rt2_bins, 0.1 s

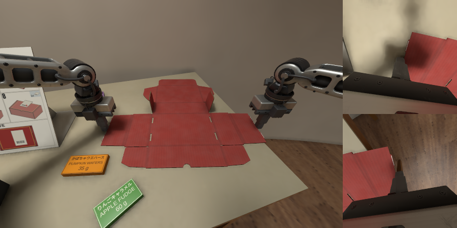R 412 -394 10, 0 -1 -100, -15 -99 1, 0. L 494 168 12, 0 1 -100, -14 -99 -1, 0. Base. Head -10 42. Camera 122 -14 378, 73 -13 -67, -17 -99 0

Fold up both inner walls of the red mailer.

0 128 128 130 128 128 128 254 128 128 130 129 128 127 254 128 128 128 128 128
